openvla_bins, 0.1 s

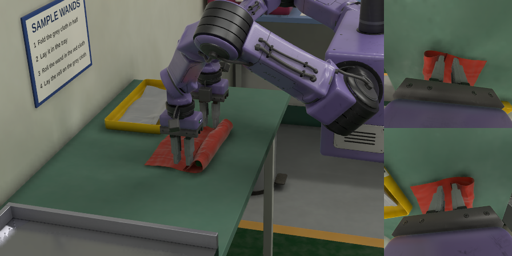R 51 -18 1713, 4 90 44, 94 11 -31, 21. L -21 75 1530, 4 90 43, -94 -11 32, 21. Base. Camera 1559, -4 -90 -43

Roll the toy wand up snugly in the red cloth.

127 126 128 128 128 128 70 127 126 127 128 128 128 71 128 128 128
